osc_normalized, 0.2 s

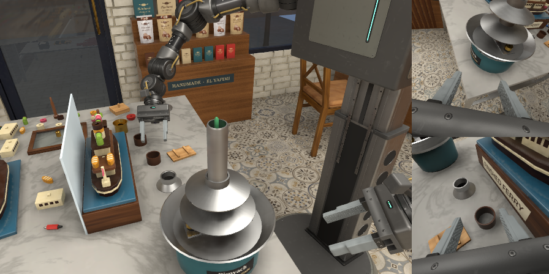R 574 -321 75, 35 75 -57, 91 -42 0, 65. L 450 314 168, 62 -52 -59, -64 -77 0, 66. Base. Camera 833 530 615, -41 -75 -53, -87 49 -2

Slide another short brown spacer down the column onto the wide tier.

[0.027, 0.038, -0.043, 0.000, 0.000, 0.000, -0.18, 0.000, 0.000, 0.000, 0.000, 0.000, 0.000, -0.19, 0.000, 0.000, 0.000]
